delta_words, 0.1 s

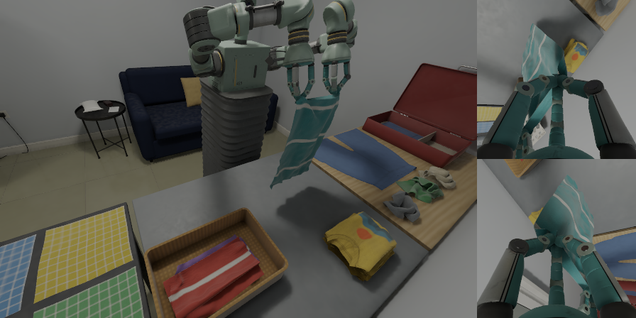R 215 216 635, 19 93 -30, 50 17 85, 0, tips 0 -11 146, 3 3 147, -6 4 146. L 369 216 728, 19 93 -30, 98 -18 5, 0, tips 0 9 145, 5 -3 146, -9 -3 146. Base. Camera 1492, 5 61 79, 100 -8 0

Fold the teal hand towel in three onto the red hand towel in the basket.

R up 21 tipnear 1 tipright 1 open 41t500529480i466479463m534480467 L right 1 up 20 tipnear 1 open 38t500473481i468519467m536519468 B500500500
